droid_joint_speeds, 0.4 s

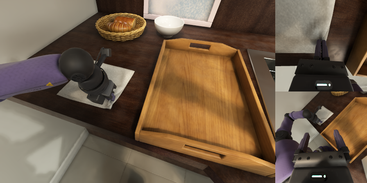R joints 84 50 -11 134 -73 85 41, 272 -78 305, 44 79 -43, 80 -56 -23, 68. L joints 67 70 -63 129 -113 80 57, 358 199 17, 35 -7 -93, 0 -100 7, 2. Torso joints 290. Camera 131 27 349, 63 22 -75, 34 -94 0

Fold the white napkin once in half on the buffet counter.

[0.00, 0.00, 0.00, 0.00, 0.00, 0.00, 0.00, 0.00, 0.05, 0.02, 0.04, -0.01, 0.08, 0.05, -0.04, 1.00, 0.000]
